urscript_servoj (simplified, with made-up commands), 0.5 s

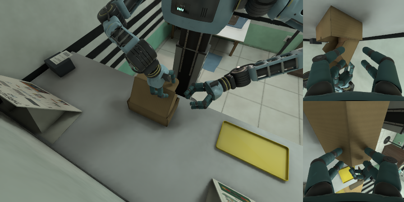R joints 71 11 -72 75 96 -98 -113, 422 38 191, -39 23 -89, -91 1 41, 50, tips 19 -33 131, 19 33 131, -19 33 131, -19 -33 131. L joints 50 83 -102 133 -69 -20 33, 391 148 131, 66 -65 -36, 70 71 0, 40, tips 19 28 131, 19 -28 131, -19 -28 131, -19 28 131. Torso joints 792. Base. Camera 792 179 653, -50 -28 -82, -48 88 -1
right: servoj([1.2464, 0.1907, -1.2514, 1.3141, 1.6715, -1.7076, -1.9660])
right: rq_move(140)
right: set_thumb([0.019, -0.033, 0.131])
right: set_index([0.019, 0.033, 0.131])
right: set_middle([-0.019, 0.033, 0.131])
right: set_ring([-0.019, -0.033, 0.131])
left: servoj([0.8682, 1.4485, -1.7751, 2.3241, -1.2070, -0.3428, 0.5830])
left: rq_move(165)
left: set_thumb([0.019, 0.028, 0.131])
left: set_index([0.019, -0.028, 0.131])
left: set_middle([-0.019, -0.028, 0.131])
left: set_ring([-0.019, 0.028, 0.131])
set_torso([0.792])
set_base([0.000, 0.000, 0.0000])

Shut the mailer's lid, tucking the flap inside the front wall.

right: servoj([1.2466, 0.1919, -1.2513, 1.3175, 1.6711, -1.7072, -1.9641])
right: rq_move(141)
right: set_index([0.019, 0.033, 0.132])
left: servoj([1.2903, 1.1644, -1.7654, 1.8914, -1.1053, 0.6086, 0.4496])
left: rq_move(164)
left: set_middle([-0.019, -0.029, 0.131])
set_base([0.000, 0.000, 0.0001])
